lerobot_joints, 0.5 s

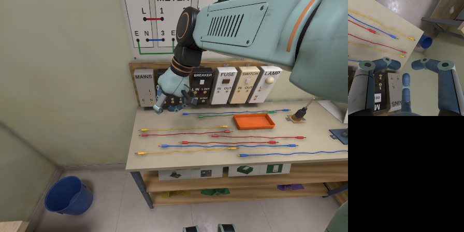R joints -19 3 89 16 71 -72, 420 221 248, 1 35 -94, 6 94 35, 26, tips 0 -21 133, 18 11 133, -18 11 133. Torso joints 142. Base. Camera 65 205 574, 70 -4 -72, -6 -100 0
{"j1.pos": -19.4, "j2.pos": 3.1, "j3.pos": 88.5, "j4.pos": 16.0, "j5.pos": 70.8, "j6.pos": -72.1, "grip.pos": 18, "thumb_x.pos": 0.0, "thumb_y.pos": -21.0, "thumb_z.pos": 132.8, "index_x.pos": 18.3, "index_y.pos": 10.8, "index_z.pos": 132.5, "middle_x.pos": -18.2, "middle_y.pos": 10.7, "middle_z.pos": 132.8, "t1.pos": 142.4, "forward.pos": 0.0, "left.pos": 0.0, "turn_left.pos": 0.0}

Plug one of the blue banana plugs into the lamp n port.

{"j1.pos": -20.1, "j2.pos": 1.2, "j3.pos": 88.2, "j4.pos": 15.3, "j5.pos": 72.0, "j6.pos": -71.0, "grip.pos": 19, "thumb_x.pos": 0.0, "thumb_y.pos": -21.0, "thumb_z.pos": 132.9, "index_x.pos": 18.0, "index_y.pos": 10.9, "index_z.pos": 132.9, "middle_x.pos": -18.0, "middle_y.pos": 10.8, "middle_z.pos": 132.9, "t1.pos": 104.7, "forward.pos": -0.1, "left.pos": -0.2, "turn_left.pos": 0.0}
